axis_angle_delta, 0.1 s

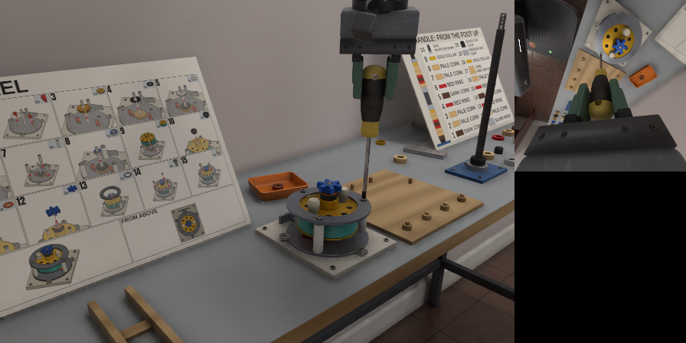R 416 226 993, 3 -5 -100, 82 58 -1, 31. Base. Camera 57 778 1119, 68 -63 -36, -68 -73 -1

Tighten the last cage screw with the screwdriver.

position: 0.0 -0.1 0.0; rotation: 0.00 0.00 1.00 6.0; gripper: 2.7
